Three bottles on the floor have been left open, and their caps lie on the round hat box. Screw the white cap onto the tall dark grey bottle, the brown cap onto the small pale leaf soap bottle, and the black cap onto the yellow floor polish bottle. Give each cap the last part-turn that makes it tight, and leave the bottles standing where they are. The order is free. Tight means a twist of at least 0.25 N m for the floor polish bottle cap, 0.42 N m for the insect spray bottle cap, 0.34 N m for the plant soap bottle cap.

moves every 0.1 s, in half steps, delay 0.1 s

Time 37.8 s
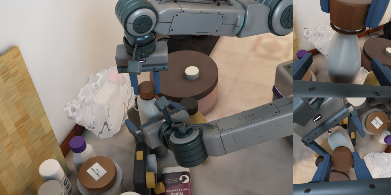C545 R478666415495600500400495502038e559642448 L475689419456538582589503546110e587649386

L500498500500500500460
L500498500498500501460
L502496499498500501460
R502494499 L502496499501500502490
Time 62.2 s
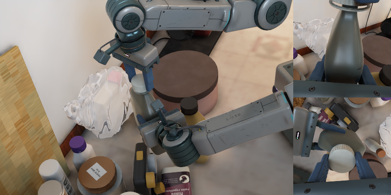C545 R474671427500600501425499566047e554644457 L474698427461538584591499542046e580643386

L500496500500492503528
hold
hold
hold
L500496500500498500535
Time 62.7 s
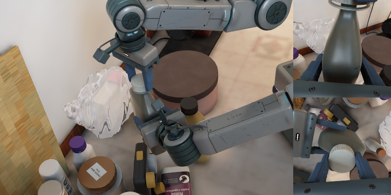C545 R474671428499600501427499568047e555644457 L474698427459538583590500544074e581644386

R501490504 L502492493
R498490514 L508490487500500500500
R493492530500496500500 L516482471
R487492547500492500500 L525476456
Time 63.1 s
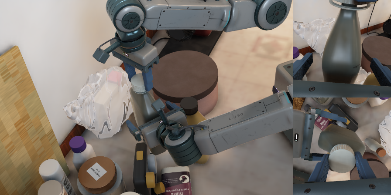C545 R473671428499600501427499568047e554644458 L474698426459539583589500545109e582645386

R484492562500486500500 L532468439
R481492574500476500500 L538462427
R480492577501468502500 L541460425
R482494576501460502500 L541462427
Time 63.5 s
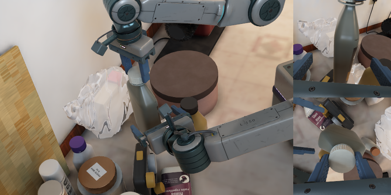C545 R471672437500600500422500563047e552645465 L478694418458539582589500545109e589650384

R483496568498456501500 L533468441
R485500561498454501500 L524474455
R488514551500460500500 L515484474
R493536540500468500500 L508490487
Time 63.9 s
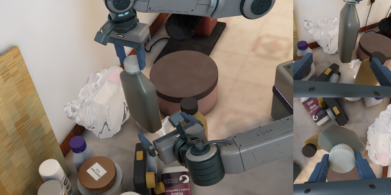C545 R468672449499600500409499542047e550646475 L484689407458539582589500545109e595654380

R496564528502478499500
R498590514500486500500
R499610508500492500500
R501622502
